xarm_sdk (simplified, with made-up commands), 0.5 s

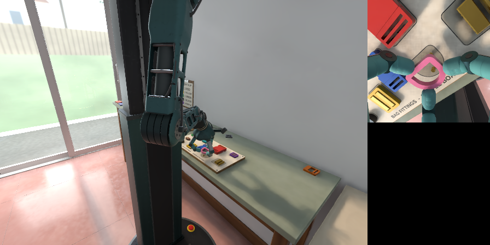R -27 226 34, -2 16 -99, 26 -95 -16, 38, tips 0 -28 136, 24 14 136, -24 14 135. Base. Camera 486 -273 463, -76 54 -36, 58 81 0
arm.set_servo_cartesian([-27.3, 225.7, 33.7, -170.6, -1.2, 15.2])
arm.set_gripper_position(220)
arm.move_thumb(0.0, -27.6, 136.4)
arm.move_index(23.8, 13.7, 135.6)
arm.move_middle(-23.6, 13.6, 135.4)
base.move(0.0, 0.0, 0.0)

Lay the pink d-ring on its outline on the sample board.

arm.set_servo_cartesian([-28.4, 226.1, 18.6, -170.3, -1.1, 15.2])
arm.set_gripper_position(202)
arm.move_thumb(0.0, -26.2, 135.5)
arm.move_index(22.9, 11.8, 135.2)
arm.move_middle(-22.7, 11.7, 134.7)
base.move(-0.1, 0.0, 0.0)
